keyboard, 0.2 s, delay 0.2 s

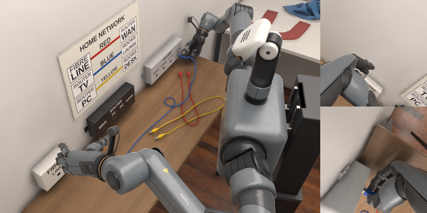R 120 1015 1375, -64 7 -77, 8 100 2, 6, tips 16 36 123, 25 59 124, 6 58 124, -14 43 56. L -199 710 562, -12 49 86, 97 -13 21, 96, tips 17 13 122, 29 -106 123, 6 -107 125, -18 -107 121. Base. Camera 1077, 0 71 71, 100 0 0

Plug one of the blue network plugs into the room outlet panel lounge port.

R> a2 w1 x6 thumb 0 3 -1 index 0 -1 0
